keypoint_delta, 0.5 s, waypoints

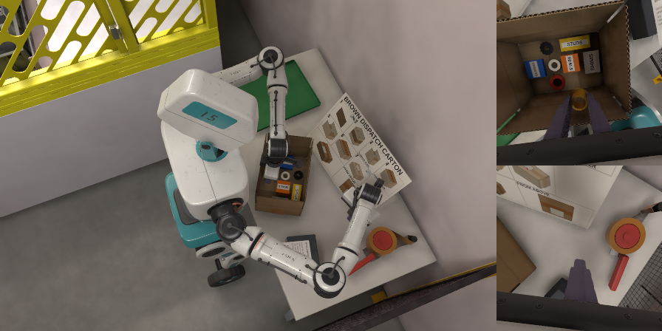R 360 1497 415, 0 100 0, 64 0 -77, 0. L 61 1491 577, -8 100 1, -17 0 -99, 30. Base. Camera 1664, -1 92 38, 100 1 0

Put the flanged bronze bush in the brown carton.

R500499500 L499618501507501527497501470
